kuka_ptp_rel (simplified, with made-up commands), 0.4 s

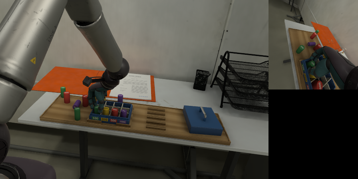R joints 22 47 -6 93 -115 -41 66, 570 -138 66, 0 -1 -100, 80 60 -1, 30, tips 15 22 124, 25 67 126, 6 68 125, -10 42 57, -22 41 51. Torso joints 626. Base. Camera -205 -222 538, 90 -7 -44, -4 -100 8

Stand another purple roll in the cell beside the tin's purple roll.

PTP_REL {A1 -0.66, A2 -1.90, A3 -0.83, A4 0.31, A5 -1.13, A6 -1.07, A7 1.55}
GRIP(33.5)
SET_thumb({thumb_x -0.1, thumb_y 4.2, thumb_z 0.1})
SET_index({index_x -0.5, index_y -1.6, index_z -0.6})
SET_ring({ring_x 0.1, ring_y -0.7, ring_z 5.4})
SET_little({little_x 0.9, little_y -1.3, little_z 5.1})
